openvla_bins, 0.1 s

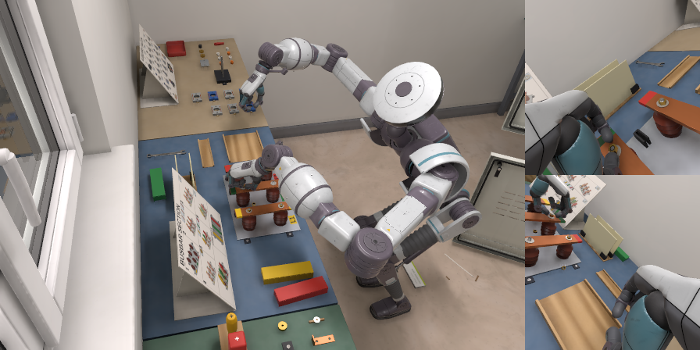R -49 -294 1995, -2 75 66, -80 39 -46, 7, tips 24 39 133, 26 78 136, 8 54 93. L -78 50 1707, -8 66 75, 99 16 -3, 7, tips 24 -38 133, 27 -78 136, 9 -54 90. Base. Camera 1262, 2 -75 -66

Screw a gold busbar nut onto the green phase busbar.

128 128 128 128 128 128 14 128 128 128 128 128 128 128 128 128 128 130 126 121 127 129 16 128 128 128 128 128 128 128 128 128 128 128 128
